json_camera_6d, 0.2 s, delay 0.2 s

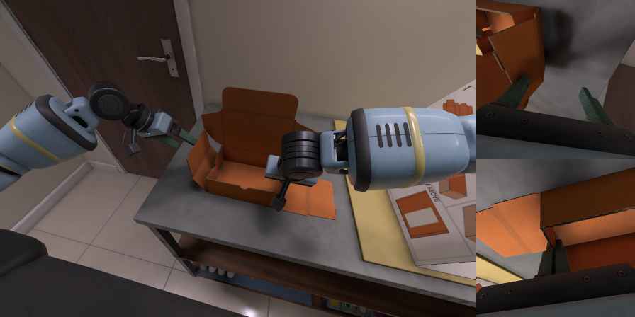R 133 59 515, 11 31 94, -97 -18 17, 2. L -161 -45 543, 55 38 75, -81 0 59, 88. Base. Head 13 47. Camera 1287, 0 -68 -73
{"right": {"position": [0.133, 0.059, 0.515], "rotation": [-0.225, 0.933, -0.280, -0.968, -0.182, 0.171], "gripper": 0.002}, "left": {"position": [-0.161, -0.045, 0.543], "rotation": [-0.225, 0.926, -0.302, -0.807, -0.004, 0.591], "gripper": 0.088}, "base": [0.000, 0.000, 0.000], "head": [0.232, 0.821]}

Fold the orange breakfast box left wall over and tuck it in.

{"right": {"position": [0.132, 0.063, 0.520], "rotation": [-0.224, 0.931, -0.287, -0.968, -0.179, 0.174], "gripper": 0.000}, "left": {"position": [-0.093, -0.024, 0.545], "rotation": [-0.227, 0.920, -0.319, -0.711, 0.067, 0.700], "gripper": 0.078}, "base": [0.000, 0.000, 0.000], "head": [0.232, 0.820]}
